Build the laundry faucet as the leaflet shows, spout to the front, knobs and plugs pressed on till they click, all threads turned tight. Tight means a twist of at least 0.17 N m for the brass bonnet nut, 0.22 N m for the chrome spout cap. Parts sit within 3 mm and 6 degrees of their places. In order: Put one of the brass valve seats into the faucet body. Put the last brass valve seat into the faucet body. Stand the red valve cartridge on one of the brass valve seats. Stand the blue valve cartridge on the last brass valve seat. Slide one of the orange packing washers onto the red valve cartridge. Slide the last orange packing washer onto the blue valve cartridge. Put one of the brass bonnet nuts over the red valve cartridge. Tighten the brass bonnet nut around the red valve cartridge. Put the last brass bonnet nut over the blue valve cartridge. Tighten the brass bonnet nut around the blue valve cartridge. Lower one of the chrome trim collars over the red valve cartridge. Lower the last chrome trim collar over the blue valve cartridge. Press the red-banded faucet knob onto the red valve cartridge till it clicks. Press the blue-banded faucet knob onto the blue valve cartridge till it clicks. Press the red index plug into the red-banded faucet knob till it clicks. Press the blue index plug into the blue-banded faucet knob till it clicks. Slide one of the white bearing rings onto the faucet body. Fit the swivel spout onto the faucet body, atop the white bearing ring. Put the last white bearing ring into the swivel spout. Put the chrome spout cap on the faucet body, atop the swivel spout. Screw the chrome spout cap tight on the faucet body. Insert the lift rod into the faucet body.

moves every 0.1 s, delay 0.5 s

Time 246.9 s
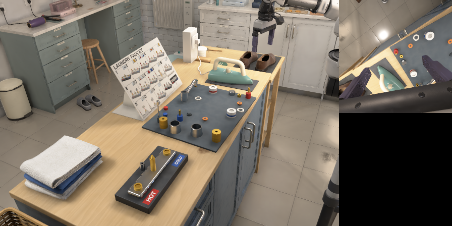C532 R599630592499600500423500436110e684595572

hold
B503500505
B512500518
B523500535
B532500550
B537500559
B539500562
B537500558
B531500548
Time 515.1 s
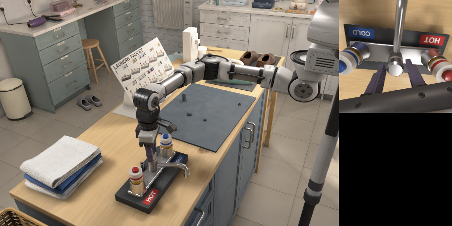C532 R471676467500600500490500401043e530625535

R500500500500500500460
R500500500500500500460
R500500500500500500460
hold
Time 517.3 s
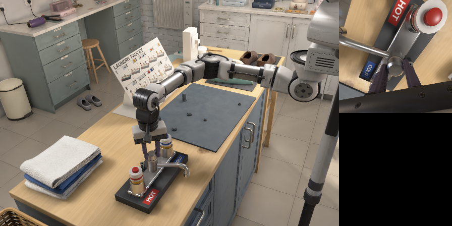C532 R471677467500600500401500487033e530624535

R500501500501552501500
R500501500501552501500
R501501500501552500500
R501501500501552500500
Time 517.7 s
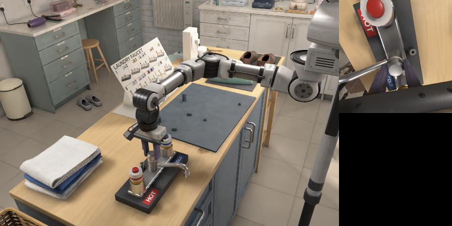C532 R471677467500600500421500562033e530623535

R501501500501552500500
R501501500501552500500
R501501500501552500500e500498499
R501501500501552500500
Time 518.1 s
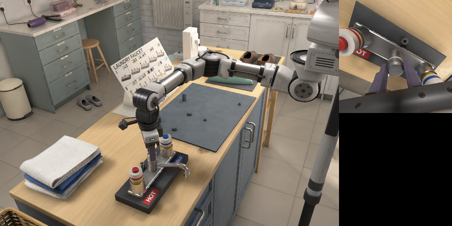C532 R471677467500600499488501599033e530621535

R501501500501552500500
R501501500501552500500
R500501500501550499500
R500501500500534499500
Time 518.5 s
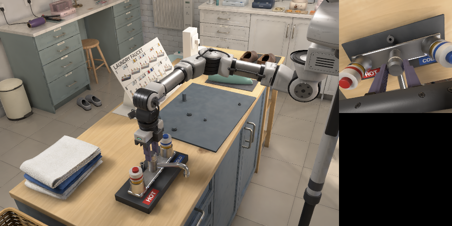C532 R471677467500600499562501579033e531619535

R500501500500514500500
hold
hold
R500501500500500500510
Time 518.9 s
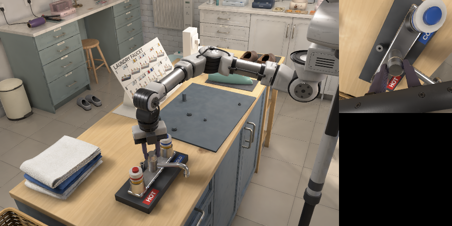C532 R471677467499600500599501512033e531617535

hold
hold
hold
R500499500500498500500
R500499500500482500500
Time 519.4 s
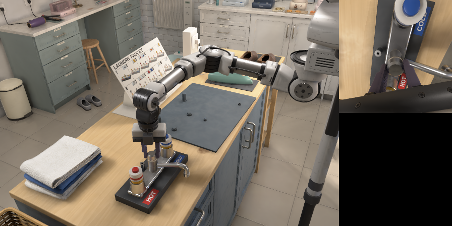C532 R471677467500600500600500491033e531616534

R500500500500462500500
R500500500500451499500
R500500500500448499500
R500500500499448500500
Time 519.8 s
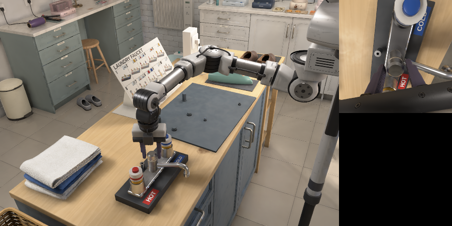C532 R471677467500600500600500491043e531616534

R500500500499448500500
R500500500500448500500
R500500500500448500500
R500500500500448500500
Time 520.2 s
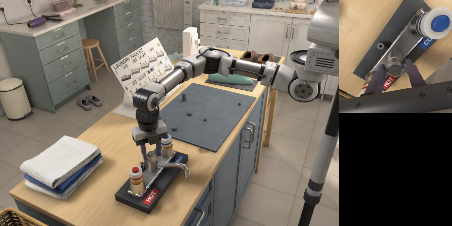C532 R471677467500600500589500546043e531618534

R500500500500448500500
R500500499500448500500e499508500
R500500500500448500500
R500501500500448499500
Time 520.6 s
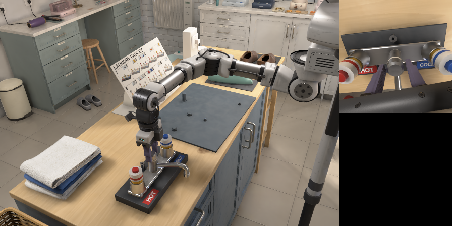C532 R471677467500600500530500595043e530620535

R500500500499448499500
R500500500499448500500
R500500500500448500500
R500500500500448500500
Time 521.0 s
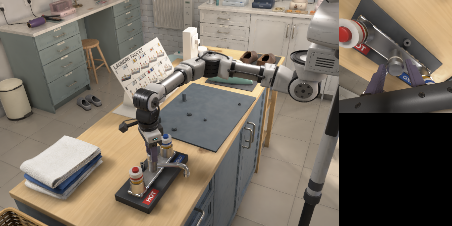C532 R471677467500600500454500589043e530622535

R500500500500448499500
R500500500500448499500
R500500500500448500500
R500500500499448500500
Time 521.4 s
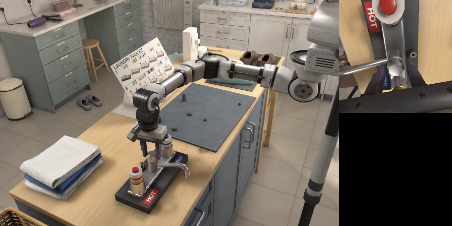C532 R471677467500600500405500530043e530624535

R500500500499448499500
R500500500500448500500
R500500500500448500500
R500500500500448500500
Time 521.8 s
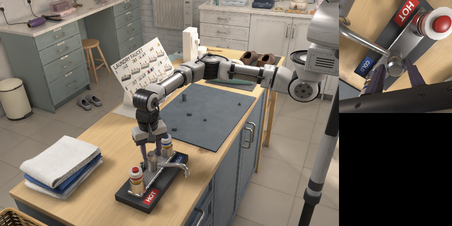C532 R471677467500600500411500454043e530624535

R500500500500450500500
R500500500500466500500
R500500500500486500500
hold
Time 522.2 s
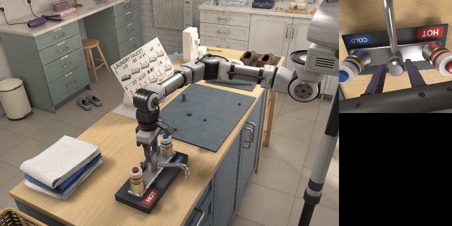C532 R471677467500600500470500404043e530625535

hold
R500500500500500500460
R500500500500500500460
R500500500500500500460
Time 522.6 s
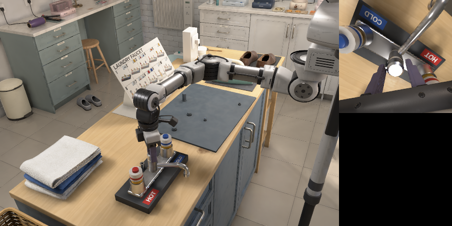C532 R471677467500600500529500404043e530626535

R500500500500500500465
R500500500500502500500
R500500500500518500500
R500500500500539500500e499503499
R500500500500551500500
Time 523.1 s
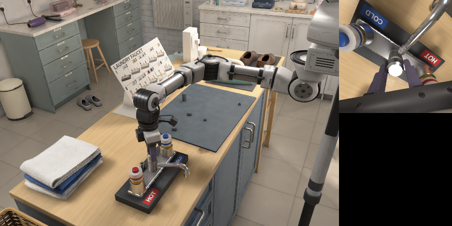C532 R471677467500600500530500405033e530626535

R500500500500553500500
R500500500500553500500
R500500500501553500500
R500500500501553500500
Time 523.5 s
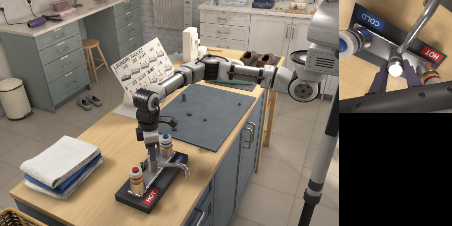C532 R471677467500600500511500401033e530626535

R500500500501553500500
R500500500501553500500
R500500501501554500500
R500500501501554500500
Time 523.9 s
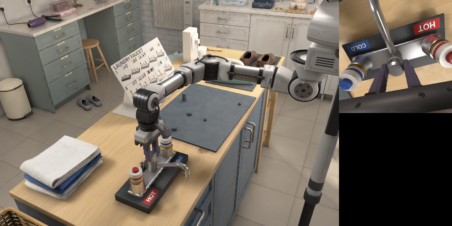C532 R471677467500600500437500422033e530626535

R500500500501553500500
R500500500501553500500
R500500500500553500500
R500500500500553501500
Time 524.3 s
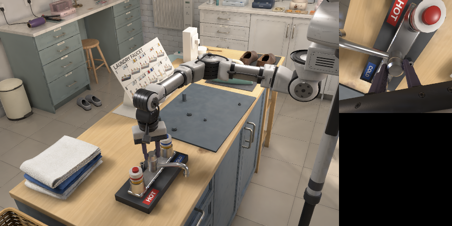C532 R471677467500600500400500491033e530625535

R501500500501553501500
R501500500501553500500
R501500500501553500500e500498499
R501500500501554500500
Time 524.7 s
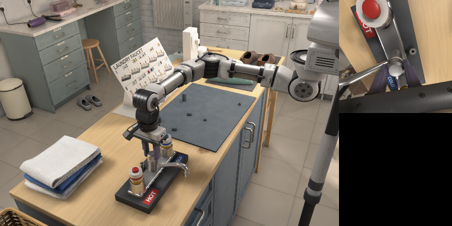C532 R471677467500600500425500566033e530623535

R501500500501554500500
R501500500501553500500
R501500500501551500500
R501500500501535500500
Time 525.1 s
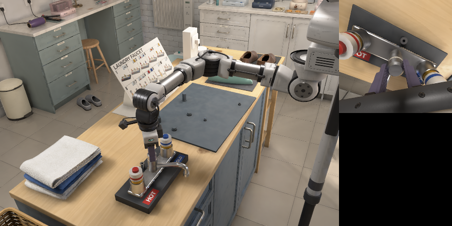C532 R471677467500600500495500600033e530621535

R501500500501514500500
hold
hold
R501500500500500499510
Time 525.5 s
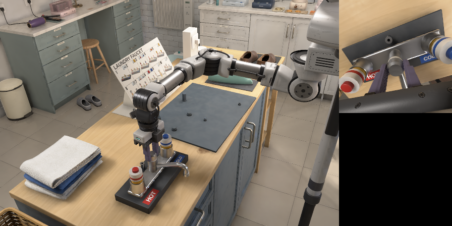C532 R471677467500600499568501573033e530620535

hold
hold
hold
R500500500
hold
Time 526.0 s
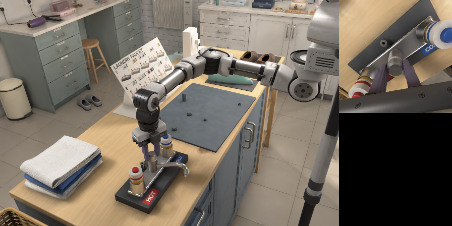C532 R471677467499600500583501556033e531619535

R500500500500492500500
R500500500500472500500
R500500500500455500500
R500500500500448500500
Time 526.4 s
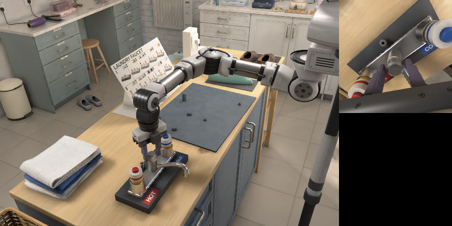C532 R472677467500600500583500556043e531619535

R500500500500448500500
R500500500500448500500
R500500500500448500500e499507500
R500500500500448499500
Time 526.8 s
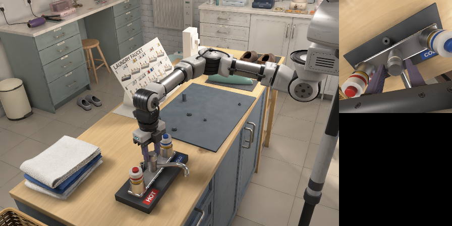C532 R471677467500600500564500577043e530619535

R500500500500448499500
R500500500499448500500
R500500500499456500500
R500500500500476500500
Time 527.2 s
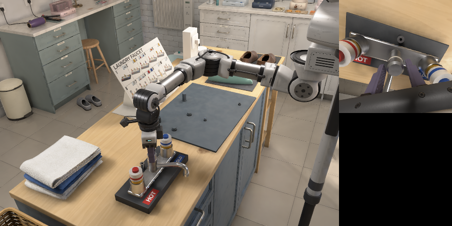C532 R471677467500600500491500600043e530621535

hold
hold
R500500500500500500460
R499500500500500500460
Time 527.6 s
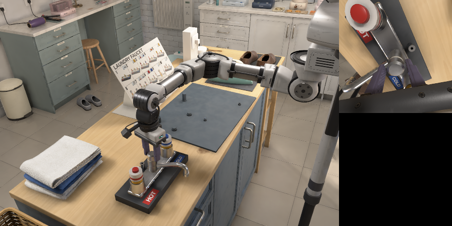C532 R472677467500600500424500565043e530623535

R499500500500500500460
R500500500
hold
hold
hold
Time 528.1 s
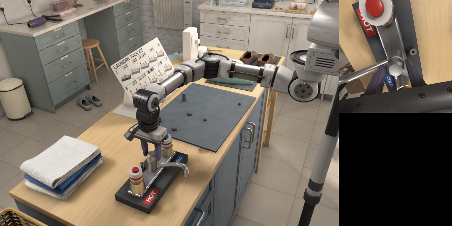C532 R471677467500600500416500554043e530623535

R500500500500500500460
hold
hold
R500500500500501500500
R500500500500510500500
